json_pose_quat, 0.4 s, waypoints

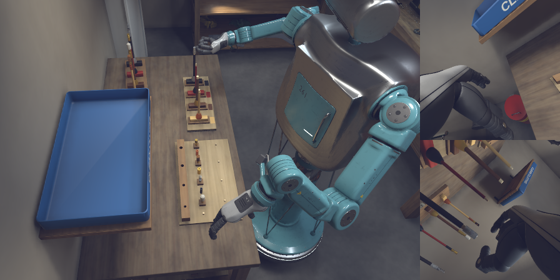R 272 -596 249, 74 -67 -6, 67 74 4, 21, tips 17 22 107, 17 72 108, 6 44 74. L 537 247 292, 0 0 -100, -100 0 0, 96, tips 15 12 123, 21 -106 124, 4 -106 125. Base. Camera 782 552 1104, -30 -56 -77, -90 43 4
{"right": {"position": [0.272, -0.596, 0.249], "rotation": [0.646, 0.275, 0.672, -0.234], "gripper": 0.021, "thumb": [0.017, 0.022, 0.107], "index": [0.017, 0.072, 0.108], "middle": [0.006, 0.044, 0.074]}, "left": {"position": [0.537, 0.247, 0.292], "rotation": [0.000, 0.707, -0.707, -0.001], "gripper": 0.096, "thumb": [0.015, 0.012, 0.123], "index": [0.021, -0.106, 0.124], "middle": [0.004, -0.106, 0.125]}, "base": [0.000, 0.000, 0.000]}

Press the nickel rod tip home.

{"right": {"position": [0.270, -0.594, 0.259], "rotation": [0.647, 0.276, 0.671, -0.234], "index": [0.017, 0.072, 0.107]}, "left": {"position": [0.537, 0.247, 0.293], "rotation": [0.006, 0.707, -0.707, -0.005]}}
